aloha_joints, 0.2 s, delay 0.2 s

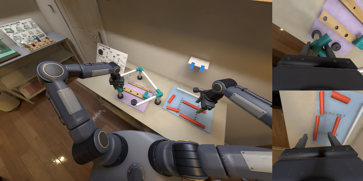R joints 86 34 84 112 -57 74 -58, 362 -379 212, 1 0 -100, 97 -22 0, 72. L joints 26 46 41 94 -56 64 44, 504 210 148, 1 0 -100, 11 -99 0, 50. Torso joints 571. Base. Camera 44 7 775, 58 7 -81, 11 -99 0
[0.459, 0.806, 0.710, 1.637, -0.970, 1.122, 0.767, 0.45, 1.493, 0.599, 1.469, 1.948, -1.001, 1.295, -1.015, 0.66, 0.571, 0.000, 0.000, 0.000]

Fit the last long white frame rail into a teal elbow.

[0.457, 0.780, 0.723, 1.634, -0.944, 1.143, 0.753, 0.36, 1.496, 0.597, 1.472, 1.948, -1.000, 1.295, -1.016, 0.66, 0.571, 0.000, 0.000, 0.000]
